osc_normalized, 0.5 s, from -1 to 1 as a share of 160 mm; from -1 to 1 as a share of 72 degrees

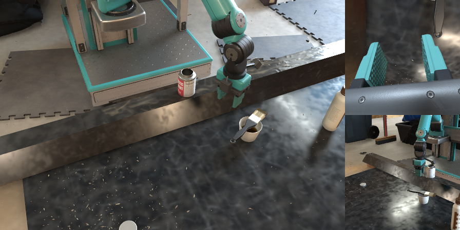R 687 132 262, 0 0 -100, 91 41 0, 49. Camera 1303 -333 957, -64 27 -72, 39 92 0

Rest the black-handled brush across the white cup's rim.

done
